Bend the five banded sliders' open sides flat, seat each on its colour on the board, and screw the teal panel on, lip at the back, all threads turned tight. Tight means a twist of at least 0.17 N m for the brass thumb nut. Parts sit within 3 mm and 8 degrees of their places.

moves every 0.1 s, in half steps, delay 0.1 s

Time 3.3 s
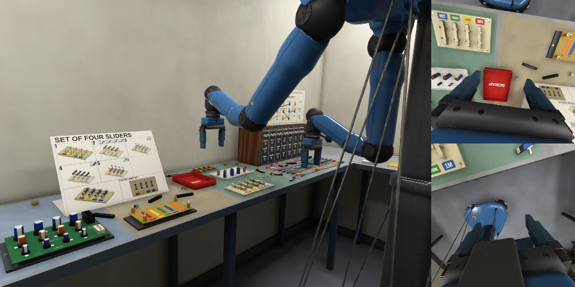C509 R613573555500600501577500564094e647540487 L499551547500600500423500436094e534514478

hold
B501500499
B505498496
B510496493
B514495489
B518494486
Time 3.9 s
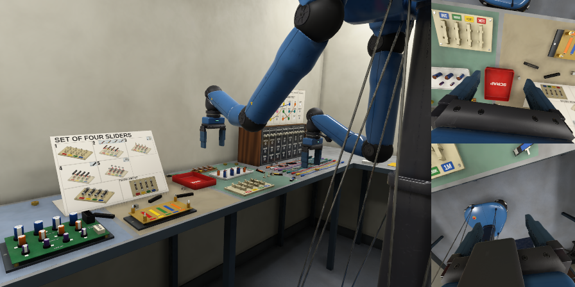C509 R614572558500600501578499562094e647540491 L499551551500600500422500438094e533514484

B523492483
B527490480
B529489478
B530489476
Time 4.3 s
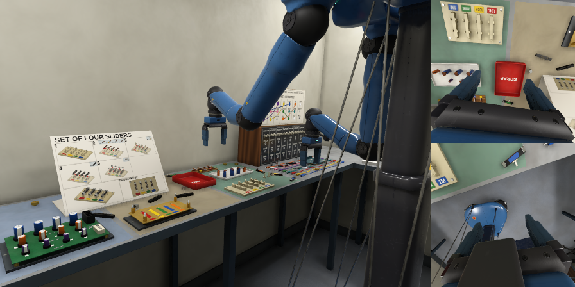C509 R617573571500600501582500557094e646540500 L502551571500600500418500443094e532514500

B532488475
B533488474
B534487474
B534487474
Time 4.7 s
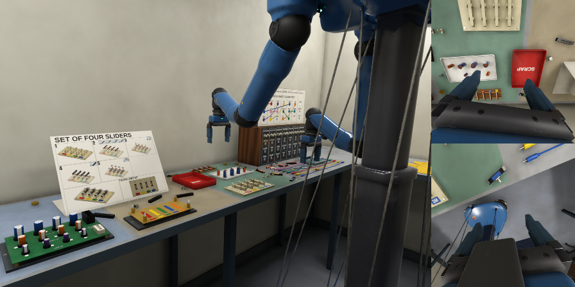C509 R623573585500600501586500550094e646540513 L509551595500600500414500450094e532514522

B533488474
B531489475
L501498498 B529489477
B527490480
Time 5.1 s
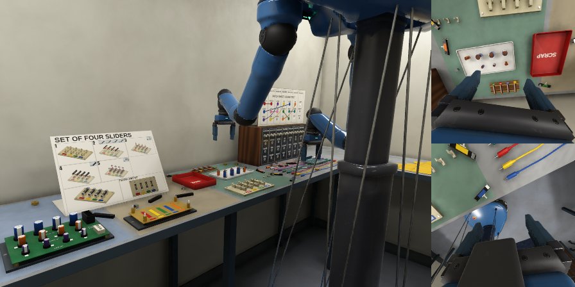C509 R629573598500600500590500544094e646540525 L515552616500600500410500456094e534514543

B524491482
B520493484
B516495488
B511496491
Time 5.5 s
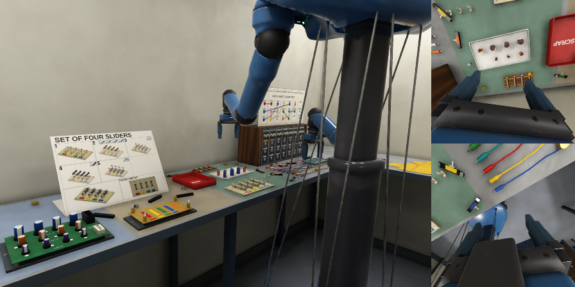C509 R634573608500600500592500539094e647540532 L522552632500600500408499461094e536514556

B507497495
hold
hold
hold
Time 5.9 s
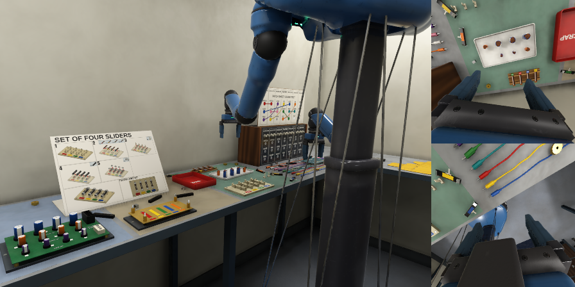C509 R635573609500600500592500538094e647540534 L523551635500600500408500462094e536514558

hold
hold
hold
R466514488500474500460
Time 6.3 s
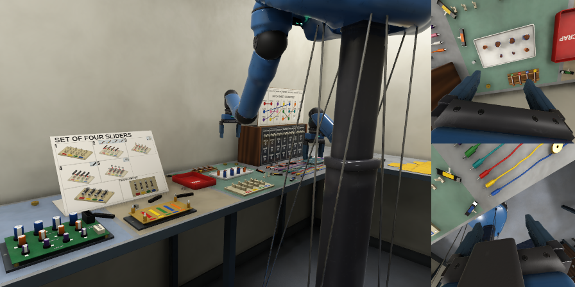C509 R635573609500600500592500538094e647540534 L523551634500600500408500462094e536514558

R430528475500450500500
R416532466500440500500
R416534466500440500500
R425542471499446502500
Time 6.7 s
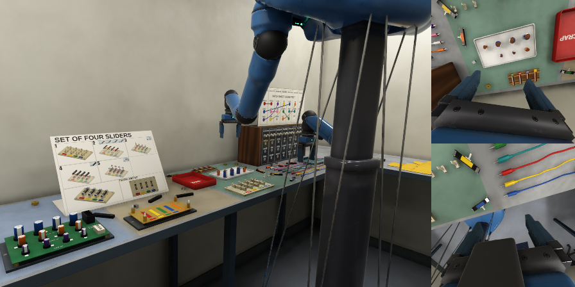C509 R620579604501600501572499569087e649540531 L523551634500600500408500462094e536514558

R442550478498456501500
R466558488499474502500
R487558496
R499536498499498502500
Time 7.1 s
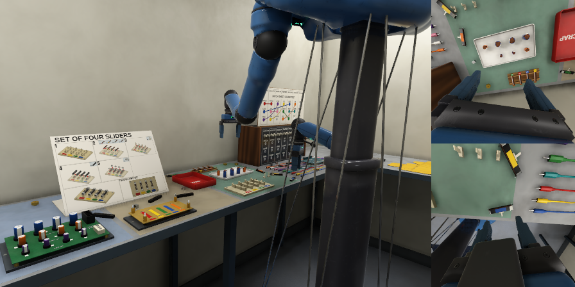C509 R610591600500600500552500586054e650540531 L523551634500600500408500462094e536514558

hold
R500500500
hold
R498502499
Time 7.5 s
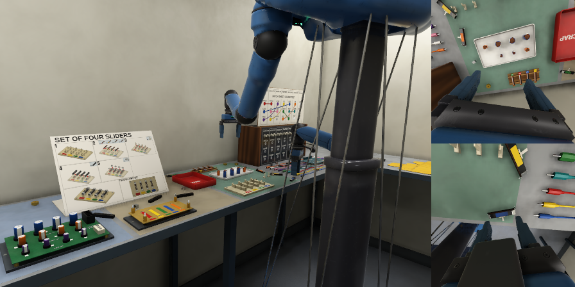C509 R610594600500600500551500586054e650540531 L523551634500600500408500462094e536514558

R498516499
R499528498501500498497
R499528498
R498520499
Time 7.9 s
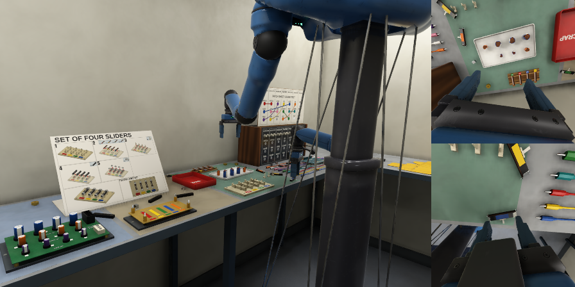C509 R609598599501600500551500586054e651540531 L523551634500600500408500462094e536514558

R500516500500500500494
R500518500500500500494
R500520500
R501522498500500500497
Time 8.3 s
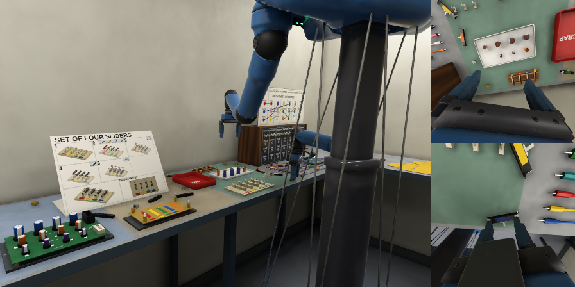C509 R609600599500600501551499586044e650540531 L523551634500600500408500462094e536514558

R502524499
R502526499
R502528499
R502530499
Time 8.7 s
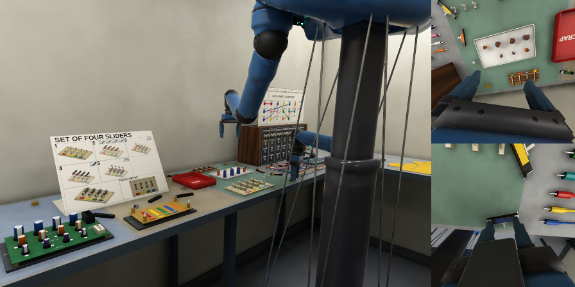C509 R609600599499600501551500586042e651539531 L523551634500600500408500462094e536514558

hold
R502526499
R502504499
R502478499499500496535
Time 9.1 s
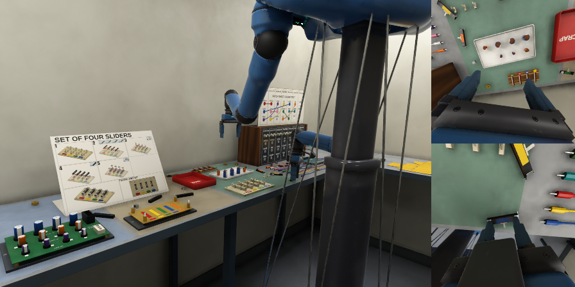C509 R609600599499600501551500586041e651540531 L523551634500600500408500462094e536514558

R500464500
R500464500
R501478496
hold
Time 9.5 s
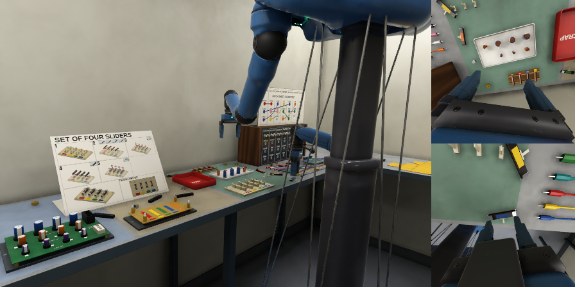C509 R609594599500600501551499586068e651540531 L523551634500600500408500462094e536514559

hold
hold
hold
hold
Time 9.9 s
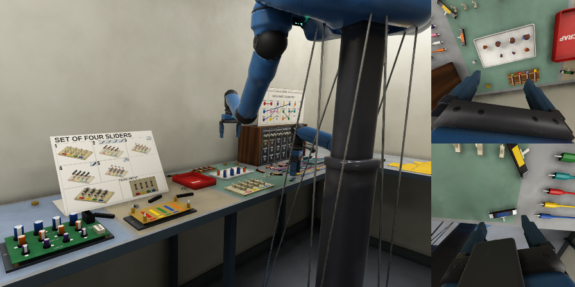C509 R609594599501600500551499586077e651540531 L523551634500600500408500462094e536514558

hold
hold
hold
R499460510
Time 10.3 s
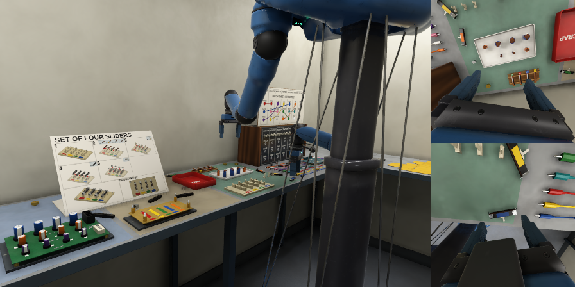C509 R609593599501600500551499586077e651540531 L523551634500600500408500462094e536514558

R497424522
R492428548
R488448574
R486458588500500500500
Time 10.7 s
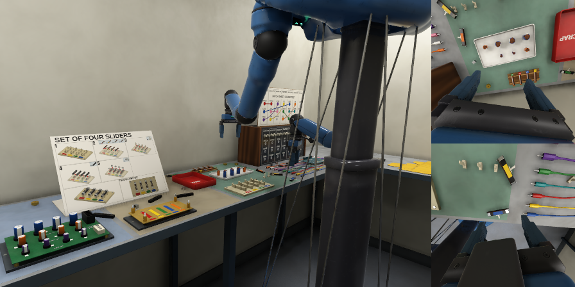C509 R608579609500600501551499586077e645540541 L523551634500600500408500462094e536514558

R485462590504500501500
R485464592506500502500
R485464590505500504500
R486464588506500502500
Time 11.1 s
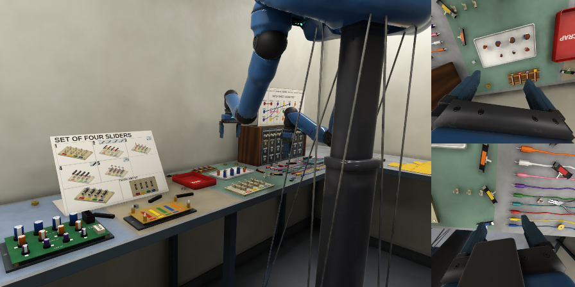C509 R604571630499600503551498586077e637537559 L523551634500600500408500462094e536514558

R485464590
R485464590500500500500
R486464588498500499500
R486464588496500499500
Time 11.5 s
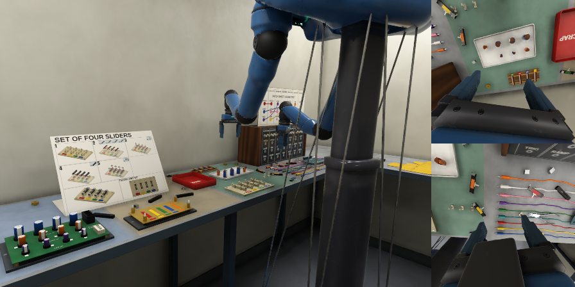C509 R601562652499600503551498586077e631529577 L523551634500600500408500462094e536514558

R488466580495500496500
R494478548497500497500
R498492514498500499500
hold
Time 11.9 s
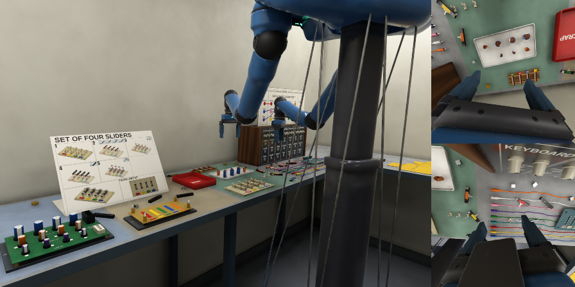C509 R599559661501600500551500586077e627521589 L523552635500600500408500462094e536514558

hold
R501500498
hold
R500504500 L500504500
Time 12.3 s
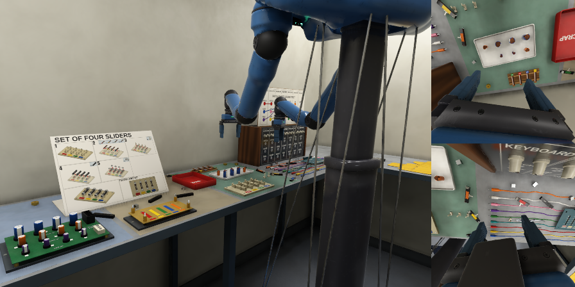C509 R600559661501600500551500586077e627521589 L523551634500600500408500462094e536514558

R500516500e501516498 L500516500e500516500
R500530500e500534500 L500530500e500532500
R500542500e501544498 L500542500e500542500
R500550500e501544498 L500550500e501544498
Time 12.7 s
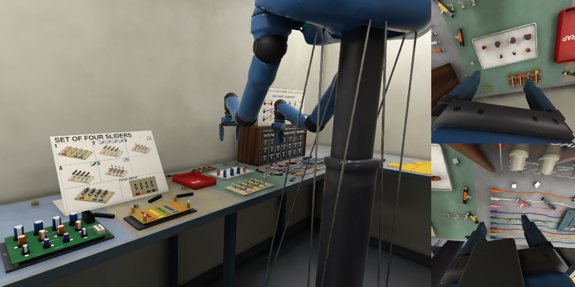C509 R599567661500600500551500586077e627527589 L523559634500600500408500462094e536520558

R500550500e501544496 L500550500e501542498
R500542500e501542498 L500542500e500540500
R500538500e500540500 L501536498e500540500
R501536498e500540500 L501536498e500540500
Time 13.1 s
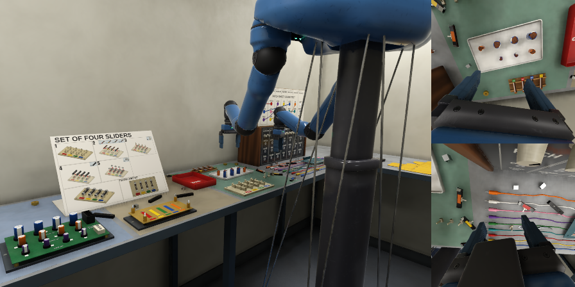C509 R599577661501600500551500586077e627536589 L523569634500600500408500462094e536529558

R501536498e500540500 L500538500e500540500
R500532500e500540500 L500532500e499538502
R500518500e499528502 L500516500e499528502
hold
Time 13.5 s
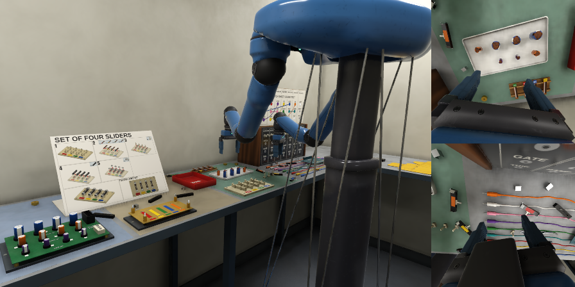C509 R600582661501600500551500586077e627544589 L523575634500600500408500462094e536537558

hold
hold
hold
R503500503500504500476 L507502498500502500460
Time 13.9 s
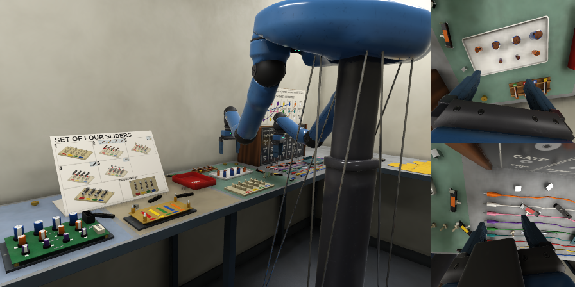C509 R600582661501600500551500586077e627544589 L523574634500600500408500462094e536537558

R519502518500526500500 L545506495502510501500
R538502534500550500500 L586512493506520502500
R548502540500560500500 L605514490504524501500
R550504540502560501500 L608512489502524501500
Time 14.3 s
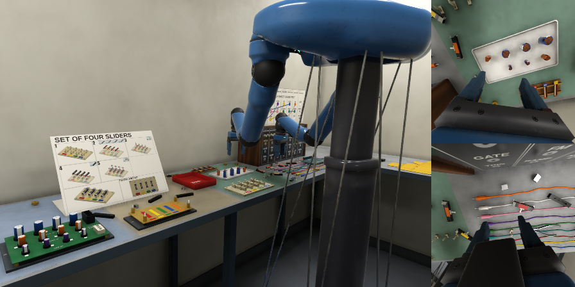C509 R608583669501600500579500561053e629542593 L541577633499600503403500476054e544541555

R545516537502556501500 L606512488500526500500
R536530532502548501500 L603514485496526499500
R521546519500530500500 L602512487496524499500
R508552507500512500500 L602512487496524499500
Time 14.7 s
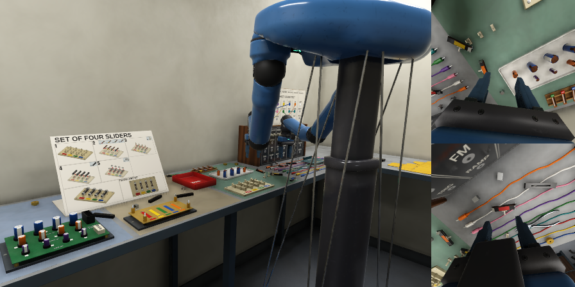C509 R615589674500600500593500536053e633539597 L562580630499600501400499493054e554543553

R500534500 L604512488498524499500
L602514487499524498500
L595522489501522498500
L583532490500520500500
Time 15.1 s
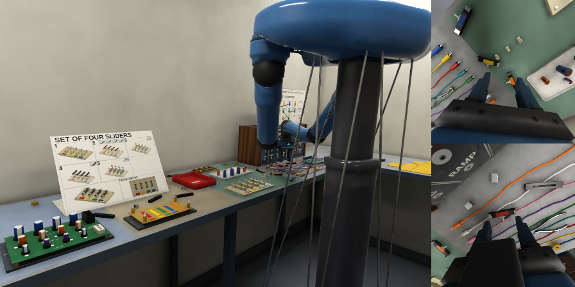C509 R615594674500600500594500534053e633540596 L587584627500600500401500513054e563542552

L548548494500512500500
L518558497501504498500
L502540499
hold
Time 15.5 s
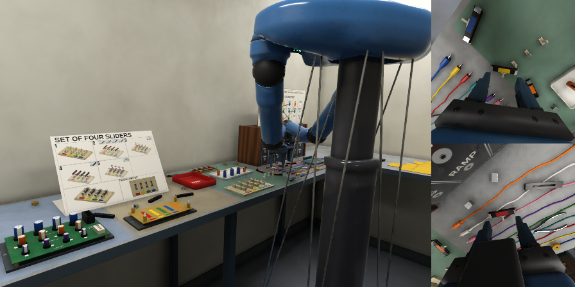C509 R615594674500600500594500535053e633540596 L591594626500600500401500517054e566542551

L498500499500500500500
hold
hold
hold
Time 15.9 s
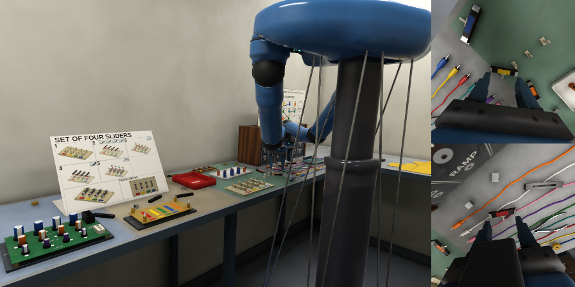C509 R615594674500600500594500535053e633540596 L591594626500600500401500517054e566542551

R499516502 L500514500
R499530504500498500497 L499528502500500500497
R499528504 L499528502
R499520502 L500520500
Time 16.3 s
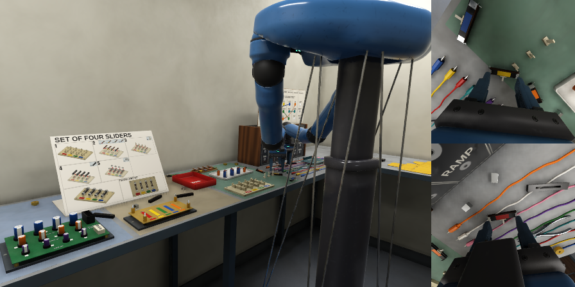C509 R614598675500600500594500535051e633539597 L591598627500600500401500517051e566542551

R500516500500500500495 L501516498500500500497
R501520498499500502494 L501520498500500500494
R501524498498500501500 L498524499
R501526498496500499497 L498526499
